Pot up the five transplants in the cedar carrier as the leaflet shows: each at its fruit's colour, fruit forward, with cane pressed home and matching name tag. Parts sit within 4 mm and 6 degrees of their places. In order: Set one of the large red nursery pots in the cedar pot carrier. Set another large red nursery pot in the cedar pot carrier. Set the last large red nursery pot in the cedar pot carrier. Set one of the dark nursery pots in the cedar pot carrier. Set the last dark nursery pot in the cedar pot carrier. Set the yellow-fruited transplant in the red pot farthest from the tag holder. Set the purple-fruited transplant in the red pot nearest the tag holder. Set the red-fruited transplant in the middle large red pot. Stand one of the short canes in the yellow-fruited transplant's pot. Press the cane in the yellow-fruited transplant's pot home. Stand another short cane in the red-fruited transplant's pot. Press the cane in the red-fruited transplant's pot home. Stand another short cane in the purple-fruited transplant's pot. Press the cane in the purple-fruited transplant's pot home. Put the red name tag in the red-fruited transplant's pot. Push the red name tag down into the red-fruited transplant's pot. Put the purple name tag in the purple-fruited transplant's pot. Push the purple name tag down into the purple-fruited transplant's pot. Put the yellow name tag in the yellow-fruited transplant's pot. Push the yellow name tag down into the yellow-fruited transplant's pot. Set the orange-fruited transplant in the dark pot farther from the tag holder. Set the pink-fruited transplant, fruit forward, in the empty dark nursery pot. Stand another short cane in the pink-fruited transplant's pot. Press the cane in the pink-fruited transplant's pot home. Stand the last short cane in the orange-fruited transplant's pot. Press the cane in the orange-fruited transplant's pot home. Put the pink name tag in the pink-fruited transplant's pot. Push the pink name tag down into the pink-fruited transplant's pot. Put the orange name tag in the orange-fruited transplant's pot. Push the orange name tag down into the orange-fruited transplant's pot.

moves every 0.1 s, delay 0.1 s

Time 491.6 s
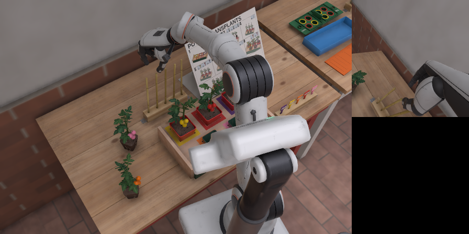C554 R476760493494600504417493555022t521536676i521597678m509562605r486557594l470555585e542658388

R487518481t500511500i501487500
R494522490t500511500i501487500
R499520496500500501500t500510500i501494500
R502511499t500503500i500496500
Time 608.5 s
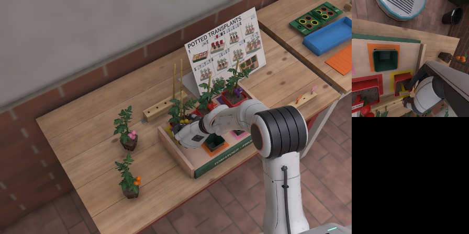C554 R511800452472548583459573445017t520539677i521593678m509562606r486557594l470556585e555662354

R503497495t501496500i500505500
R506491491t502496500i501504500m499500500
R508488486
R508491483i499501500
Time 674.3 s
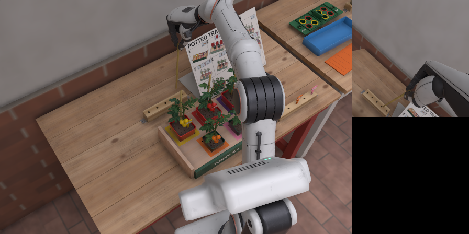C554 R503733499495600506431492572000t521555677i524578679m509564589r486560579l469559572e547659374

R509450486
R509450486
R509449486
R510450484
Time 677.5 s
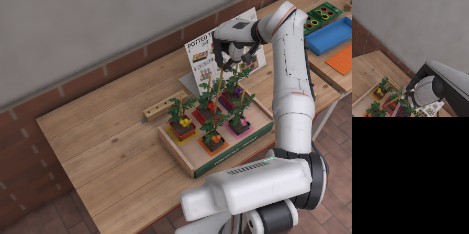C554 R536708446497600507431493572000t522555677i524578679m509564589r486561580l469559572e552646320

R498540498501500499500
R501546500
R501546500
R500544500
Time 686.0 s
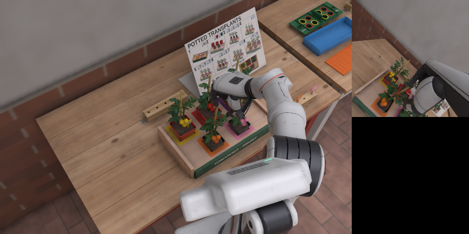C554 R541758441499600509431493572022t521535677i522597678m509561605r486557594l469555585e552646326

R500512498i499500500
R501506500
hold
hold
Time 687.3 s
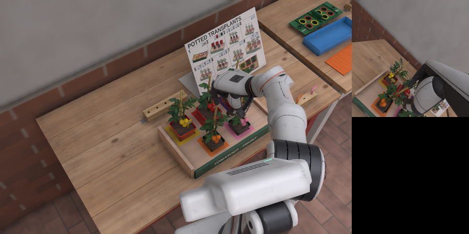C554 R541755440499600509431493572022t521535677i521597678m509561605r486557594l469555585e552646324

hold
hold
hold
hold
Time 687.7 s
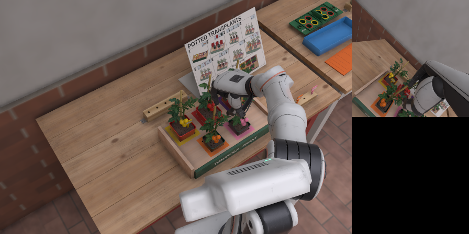C554 R541755440499600509431493572022t521535677i521597678m509561605r486557594l469555585e552646324

hold
hold
R502501499
R503502499
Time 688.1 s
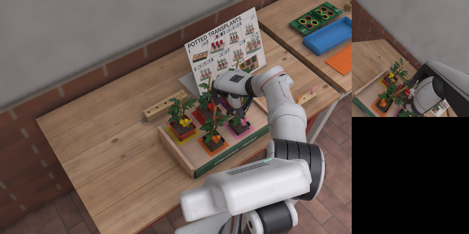C554 R541755440499600509431493572022t521535677i521597678m509561605r486557594l469555585e552646324

R502504499
R501505500
R500505500
R500504499
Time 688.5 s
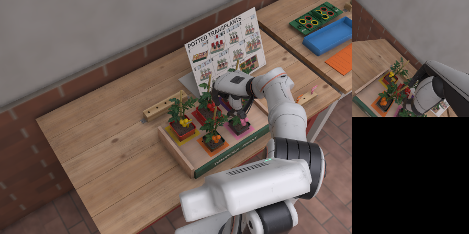C554 R542756440499600509431493572022t521535677i521597678m509561605r486557594l469555585e552646325

R500505499
R500507499
R500507499
R500508498
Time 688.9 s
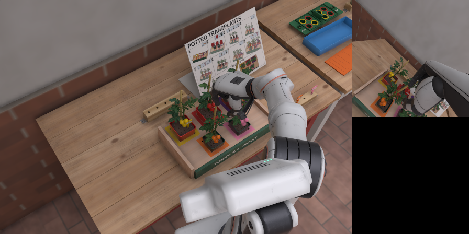C554 R542757441498600510431492572022t521535677i521597678m509561605r486557594l469555585e552646325

hold
Ri501500501
R501507499
hold
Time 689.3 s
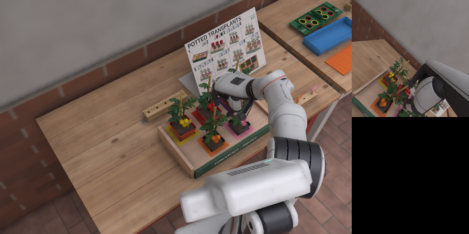C554 R542757441498599510431491572023t521535677i521597678m509561605r486557594l469555585e552646325

Ri500499500
R501510498
R501513498498500498500
R500513498
R500513498i500499500
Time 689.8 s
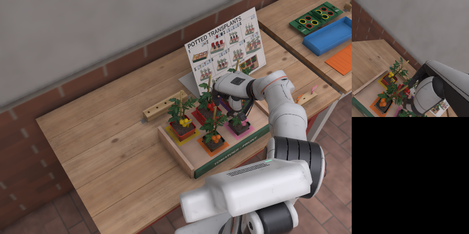C554 R542757441497599511432490572023t521535677i521597678m509561605r486557594l469555585e552646326

hold
hold
R500505499
R498498501t500503500i500499501
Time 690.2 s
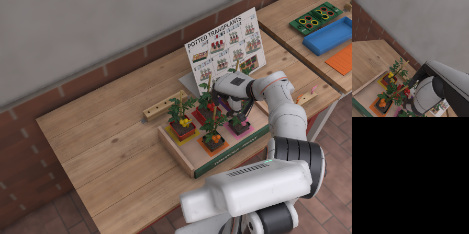C554 R542757441497599511432490572022t521535677i521597678m509562605r486557594l469555585e552646325

R491497507t500509500i500493501
R485499512t500512500i501488500
R485503513t500512500i501486500
R489507511t500506500i501493500
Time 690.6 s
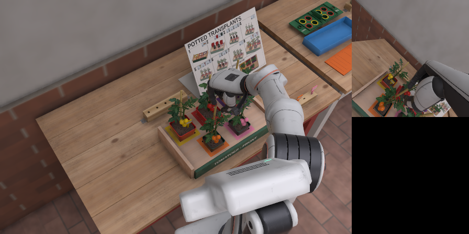C554 R537757444499600508431493572007t522546677i522588679m509561605r486557594l469555585e553646328

R494512506t499504500i500495500
R498514501t500501499i500496499
R500509499t500505498i501492498m500500498r500500498l501500498
Rt500502500i500499500m500500501r500499500l501500500
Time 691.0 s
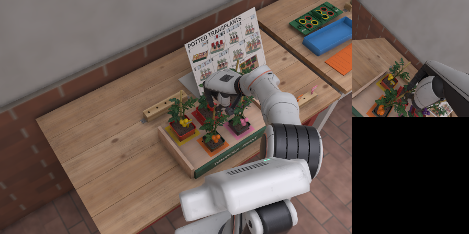C554 R535762446500600508431494572000t521551676i523580678m509562605r486557594l469555585e553646333

Rt500499500m500500501r500500501
Rt500502499i500497499m500500499r499500500l500500499
Rt501508498i502491497m500500495r500500496l500500496
Rt501510498i502490497l501500496
Rm500500495r500500496l501501496
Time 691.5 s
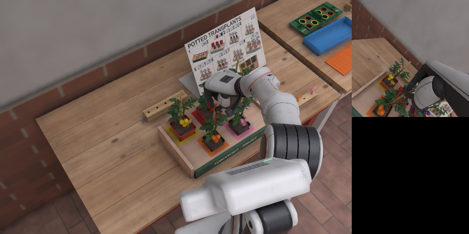C554 R535762446499600509431493572000t521552676i523578678m509562604r486557593l470555584e553646333

Rm500500496r500500496l501501496
Ri501491497m500500496r500501496
Rm500500496r500501496l500501497
Rt501507498i501493498m500500496r500501496l500501497
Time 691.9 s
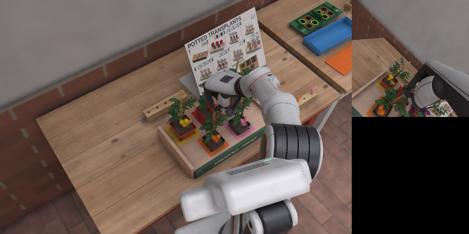C554 R535762446499600509431493572000t522553676i524577678m509562597r486557586l470557578e553646333

R500498500t501505498i501495498m500500496r500501496l500501497
R500496500t500503499i500496499m500501497r499502498l500501498
R501495499t500502499i500497499m500501499l500501500
R501495499i500498499m500500502r499501502l501500502
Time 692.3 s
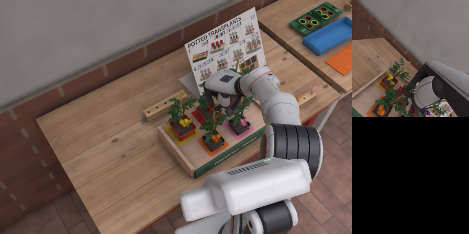C554 R535762447499600509431493572000t522553676i523577678m509562592r486558582l469558574e553646333

Rt500502500i500499500m500500504r500500503l501499503
Rt500502500m500500505r500499504l501498504
Rm500500504r500499504
Ri500498500m500499504l500499503
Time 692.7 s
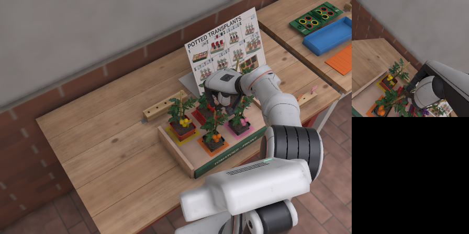C554 R535760446499600509431493572000t521553676i523577678m509563596r486559585l470557577e553646332

Rr500500502
Rm500500502r500500502l501500502
Rt500502500i500498499m500500502
Rr500500502
Rt500503499i500498499l500500501
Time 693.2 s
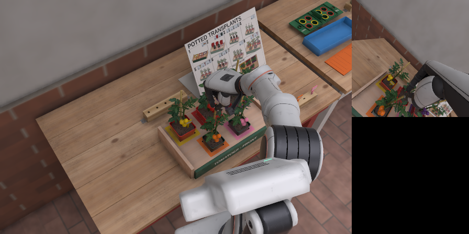C554 R535760446499600509431493572000t522554676i523576678m509562601r486558589l470556581e553646332

Rt500506498i501495498m500500499r500500499l500500499
Rt501509497i502491497m500500495r500500496l500501497
hold
Ri501494498m500500496r500501496l501501497
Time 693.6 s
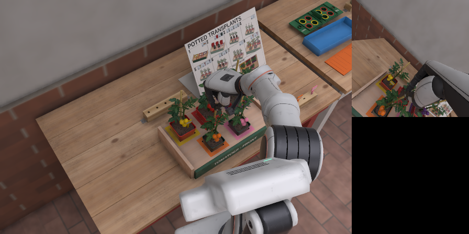C554 R535760446499600509431493572000t522557675i524572677m509562598r486558588l469557579e553646332

Rt499501501i499501501m500500508r500499507l501498506
hold
Rt500502501
Rt500501499i500498499r500500501
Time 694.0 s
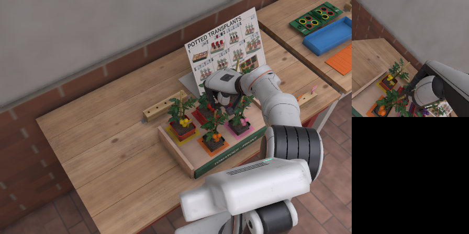C554 R535760446499600509431493572000t521558677i524573678m509561604r486557593l470555584e553646332

R500499500t501506498i501494498m500500497r500501497l500501498
R500496500t501510497i502490497m500499495r500500496l501500496
R500493499r500500496l501501496
R500491499m500500495r500500496l501501496
R501492500m500500495r500500496l501501496
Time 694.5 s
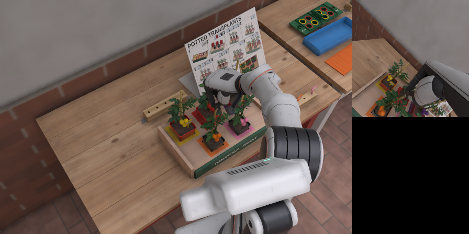C554 R535759446499600509431493572000t521558677i524573678m509561601r486557590l470555582e553646331

R501495500m500500496r500501496
Rm500500496r500501496l500501497
Rm500500496r499501496l500501497
Rm500501496r499501496l500501497
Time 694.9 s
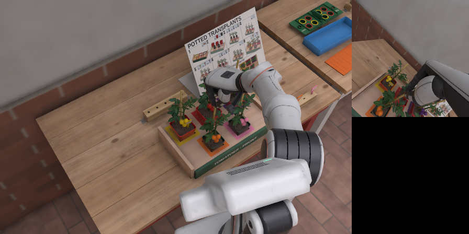C554 R535757446499600509431493572000t521558677i524573678m509561595r486558585l471557577e553646330

Rm500501497l500501497
Rm500502498r500502498l500501498
Rm500502498r500502498l500501499
Rr500502499
Rt501504499i500496499r499502499l500501499
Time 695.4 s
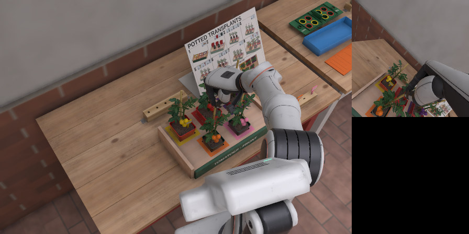C554 R535757446499600509431493572000t521558677i524573678m509564589r486560580l469559573e553646330

Rt501503499i500497499m500499503r500500502l501499502
Rt501502499i500497499m500499505r500499504l501498504
Ri500499500m500499508r500498506l501498506
Rt501504499i500502500m500499508r500498507l501498506
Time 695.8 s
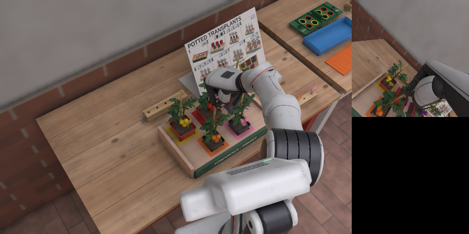C554 R535757446499600509431493572000t520555677i524572678m509563593r486560583l469558575e553646330

Rt501510497i501495498m500499506l501499505
Rt502513496i502489496m500500499r500500499l501500500
R500492501501499500500t501507498i501494498m500500499r500500499
R502482502501498499500t501494500i499508500m500500502r500499502l500500501
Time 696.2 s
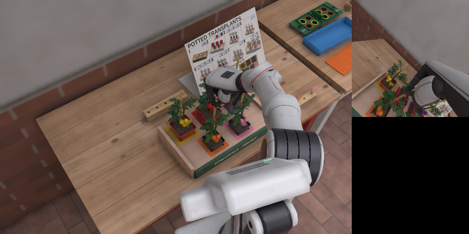C554 R535757446499600509431493572000t521558676i524574678m509562599r486558588l470556580e553646330

R505478506503495496500t501483500i499513499m500500507r500500503
R509480511506491493500t501482500i497520501r500500503l500500502
R511486514507489492500t500484500i498517500r500500503l500500502
R512490516507488491500t500492500r500500503l500500503
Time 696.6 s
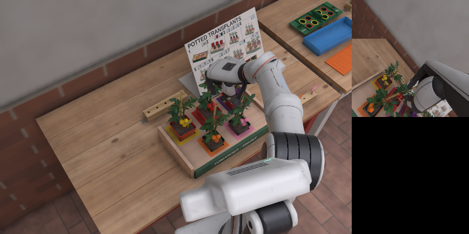C554 R538748451505599516424494564014t522541676i522591679m509562605r486558591l469556581e553646328

R513494517507488491500r500500502
R513497518508488491500r500499502l501499501
R514501518508488491500r500499501l501499501
R514504517508488491500
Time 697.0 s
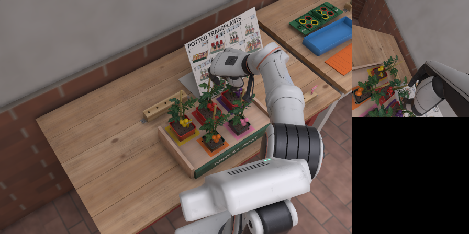C554 R544746459514595529412499548022t521536676i522597678m509562605r486557594l470556584e554646333

R513507516508489491500
R513509515508489491500
R510509512506491493500
R507507508505494495500
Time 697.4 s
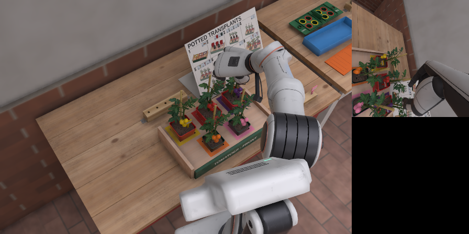C554 R550749467520588543406506532023t521536676i522597678m509562605r486557594l470555585e555647339

R504503504503496497500
R502500501
hold
hold
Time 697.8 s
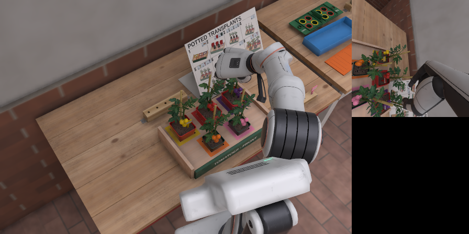C554 R552750469521586547404508528023t521536676i522597678m509562605r486557594l470555585e555647342

hold
B496498500
B488492500
B478484500
B468477500
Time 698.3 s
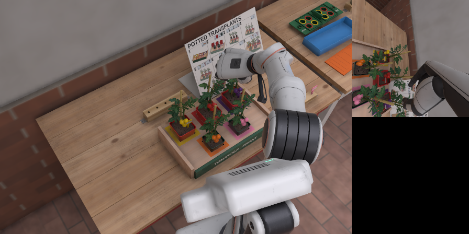C554 R552751469521586546404508528023t521536676i522597678m509562605r486557594l470555585e557647341

B460472500
B454468499
B450465499
B450464500
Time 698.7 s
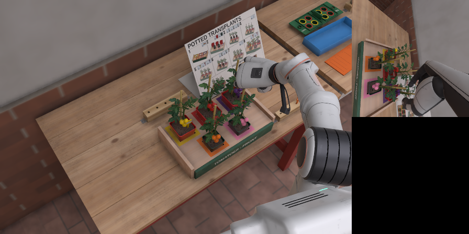C554 R571750457521586546404509528023t521536676i522597678m509562605r486557594l470555585e575647329

B450465500
B454468499
B458471499
B466476500
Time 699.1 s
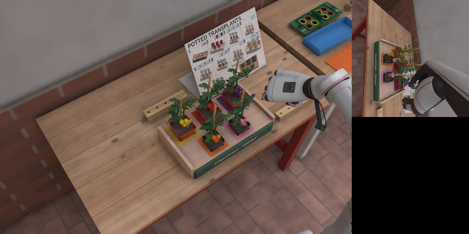C554 R591750444521586546404508528023t521536676i522597678m509562605r486557594l470555585e597647315

B474482500
B484489500
hold
hold
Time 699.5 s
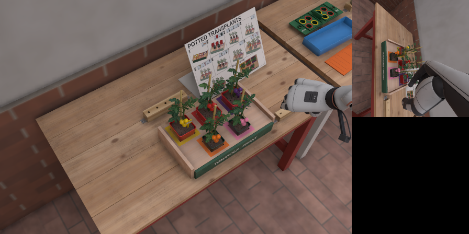C554 R606750434521586547404508528023t521536676i522597678m509562605r486557594l470555585e609647307

R498501502498503502500 B500500500
R499502503496507506500
R501503504494510508500
R500504505493512509500
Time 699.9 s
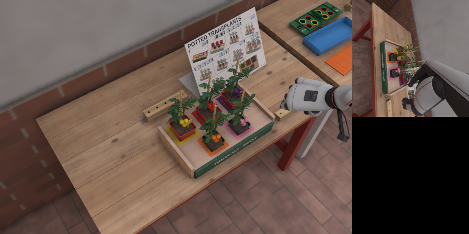C554 R605751435520588543406505533023t521536676i522597678m509562605r486557594l470555585e609647308

R499506505493513510500
R499505505494513510500
R500505504493513510500
R500504504493513510500
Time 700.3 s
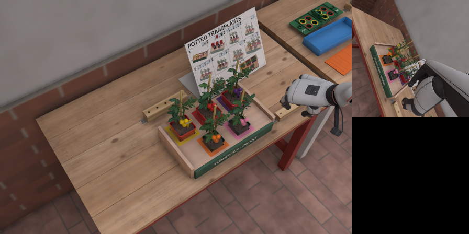C554 R605754436513595529414496551023t521536676i522597678m509562605r486557594l470555585e611648314

R500505505493513510500
R500505505494513510500
R500505506494513510500
R501504506493513510500
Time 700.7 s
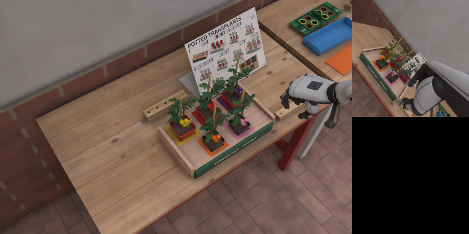C554 R604756438504598517425492565023t521536676i522597678m509562605r486557594l470555585e612650319

R501505506493512510500
R501504506494512510500
R500505506493513510500
R500504506493513510500
